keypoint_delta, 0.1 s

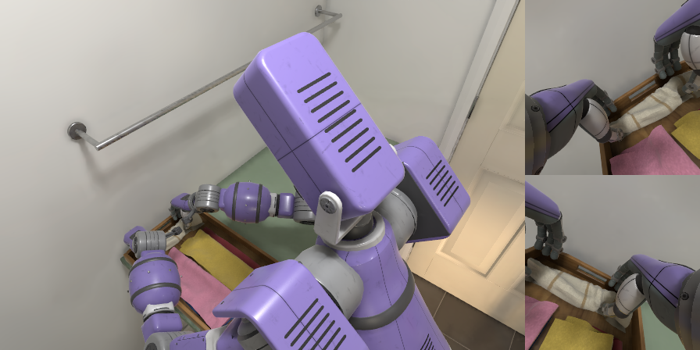R -288 911 776, -18 98 4, -72 -15 68, 37, tips 15 21 124, 21 73 125, 4 73 125, -13 72 122. L -378 911 665, -6 98 16, 72 16 -67, 36, tips 15 -21 125, 21 -72 125, 4 -72 126, -13 -73 121. Base. Camera 972, -1 68 74, 100 2 0

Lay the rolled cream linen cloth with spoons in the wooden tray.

R500491500497499503503501497t500499500i500500500m500500500r500500500 L500491500503501497497499503t500500500i500500500m500500500r500500500 B500500500
